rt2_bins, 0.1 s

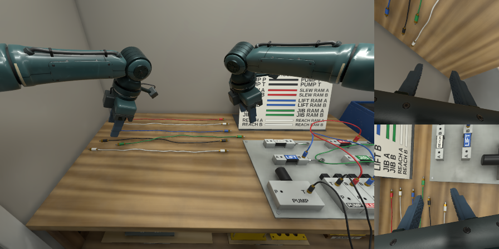R 594 -207 1066, 23 -36 -90, -96 -25 -14, 50. L 520 223 1066, 3 48 -88, -89 -39 -25, 50. Base. Head 0 34. Camera 118 0 1346, 83 0 -56, 0 -100 0

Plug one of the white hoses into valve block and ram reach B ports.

0 128 133 122 117 126 132 138 134 139 121 137 136 122 138 128 128 128 128 128
